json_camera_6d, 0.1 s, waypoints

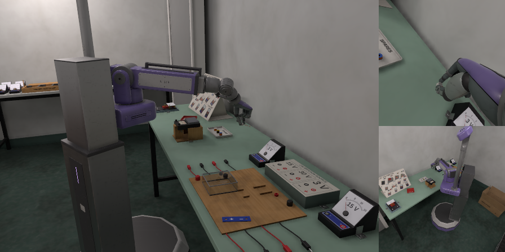R 268 -18 1551, 4 96 29, 84 -19 50, 0, tips 15 41 121, 16 64 122, 6 33 75, -8 29 68, -17 31 60. Base. Camera 606, -4 -95 -31
{"arm": {"position": [0.268, -0.018, 1.551], "rotation": [-0.534, -0.229, 0.814, 0.844, -0.186, 0.502], "gripper": 0.000, "thumb": [0.015, 0.041, 0.121], "index": [0.016, 0.064, 0.122], "middle": [0.006, 0.033, 0.075], "ring": [-0.008, 0.029, 0.068], "little": [-0.017, 0.031, 0.060]}, "base": [0.000, 0.000, 0.000]}

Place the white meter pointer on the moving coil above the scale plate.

{"arm": {"position": [0.258, -0.058, 1.675], "rotation": [-0.613, -0.221, 0.759, 0.789, -0.216, 0.575], "gripper": 0.000, "thumb": [0.016, 0.047, 0.119], "index": [0.016, 0.059, 0.122], "middle": [0.006, 0.033, 0.075], "ring": [-0.008, 0.029, 0.066], "little": [-0.016, 0.031, 0.061]}, "base": [-0.001, 0.000, 0.000]}
